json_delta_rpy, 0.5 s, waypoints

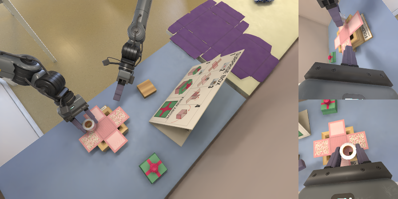R 312 -255 102, 65 11 -75, 16 -99 0, 46. L 267 -101 99, 52 -70 -49, -51 20 -84, 0. Base. Camera 549 -170 726, -29 27 -92, 56 82 7

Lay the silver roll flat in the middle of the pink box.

{"right": {"position": {"x": 29.7, "y": 42.7, "z": -9.4}, "rotation": {"roll": 0.0, "pitch": 0.0, "yaw": 2.1}, "grip": 0.43}, "left": {"position": {"x": -18.0, "y": 0.7, "z": -2.5}, "rotation": {"roll": 3.5, "pitch": -16.0, "yaw": -6.4}, "grip": 0.01}}
